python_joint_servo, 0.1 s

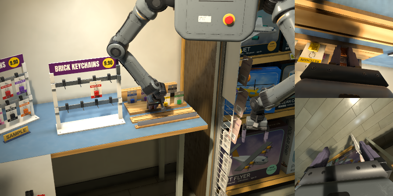R joints -46 26 -22 102 0 -50 34, 49 -240 27, 0 0 -100, 0 100 0, 94. L joints 16 44 -91 82 30 -52 94, 337 322 29, 54 28 -79, -47 88 -1, 23. Torso joints 674. Base. Camera -1506 30 992, 89 16 -44, 17 -99 -1
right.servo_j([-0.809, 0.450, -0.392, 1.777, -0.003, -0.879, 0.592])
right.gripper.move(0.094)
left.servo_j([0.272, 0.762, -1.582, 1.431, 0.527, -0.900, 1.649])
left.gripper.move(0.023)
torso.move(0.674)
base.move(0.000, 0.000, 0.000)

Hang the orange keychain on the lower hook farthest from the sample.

left.servo_j([0.274, 0.776, -1.581, 1.458, 0.533, -0.912, 1.639])
left.gripper.move(0.017)
